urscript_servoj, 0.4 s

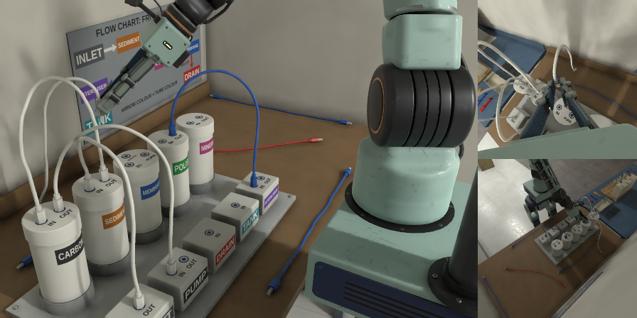R joints 61 25 51 119 47 28 -101, 556 17 305, 51 51 -70, 70 -71 0, 14. Torso joints 435. Base. Camera -51 606 626, 43 -77 -48, -87 -50 1
servoj([1.0641, 0.4357, 0.8853, 2.0840, 0.8160, 0.4943, -1.7567])
rq_move(229)
set_torso([0.435])
set_base([0.000, 0.000, 0.0000])

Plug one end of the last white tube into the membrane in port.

servoj([1.1787, 0.5213, 0.9380, 2.2255, 0.8619, 0.3850, -1.9438])
rq_move(254)
